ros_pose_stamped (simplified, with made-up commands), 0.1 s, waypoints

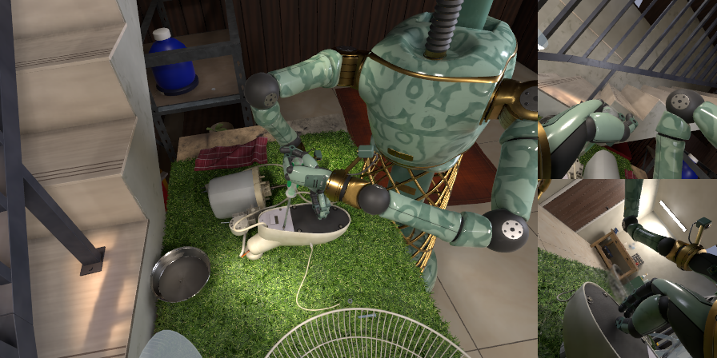R 286 -110 101, 37 36 -86, 37 79 49, 6, tips 12 31 103, 18 50 105, 4 50 105. L 317 -175 297, -51 -86 1, -85 51 -10, 0, tips 30 -57 88, 16 -31 53, 5 -31 51. Camera 730 143 740, -52 -48 -71, -60 79 -10
right_pose: {position: {x: 0.2859, y: -0.1105, z: 0.1005}, orientation: {x: 0.231, y: 0.936, z: 0.225, w: 0.141}}
right_gripper: {position: 0.0065}
right_thumb: {thumb_x: 0.0116, thumb_y: 0.0307, thumb_z: 0.1031}
right_index: {index_x: 0.0177, index_y: 0.0495, index_z: 0.1051}
right_middle: {middle_x: 0.0036, middle_y: 0.0499, middle_z: 0.1052}
left_pose: {position: {x: 0.3170, y: -0.1747, z: 0.2974}, orientation: {x: 0.315, y: -0.630, z: 0.381, w: 0.599}}
left_gripper: {position: 0.0000}
left_thumb: {thumb_x: 0.0299, thumb_y: -0.0568, thumb_z: 0.0878}
left_index: {index_x: 0.0157, index_y: -0.0314, index_z: 0.0532}
left_middle: {middle_x: 0.0047, middle_y: -0.0314, middle_z: 0.0507}

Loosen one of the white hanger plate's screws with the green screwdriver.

right_pose: {position: {x: 0.2870, y: -0.1129, z: 0.0932}, orientation: {x: 0.230, y: 0.938, z: 0.221, w: 0.138}}
right_gripper: {position: 0.0312}
right_thumb: {thumb_x: 0.0121, thumb_y: 0.0064, thumb_z: 0.1064}
right_index: {index_x: 0.0177, index_y: 0.0487, index_z: 0.1050}
right_middle: {middle_x: 0.0036, middle_y: 0.0492, middle_z: 0.1052}
left_pose: {position: {x: 0.3223, y: -0.1794, z: 0.2965}, orientation: {x: 0.352, y: -0.582, z: 0.431, w: 0.593}}
left_thumb: {thumb_x: 0.0281, thumb_y: -0.0612, thumb_z: 0.0849}
left_index: {index_x: 0.0163, index_y: -0.0349, index_z: 0.0498}
left_middle: {middle_x: 0.0046, middle_y: -0.0340, middle_z: 0.0471}
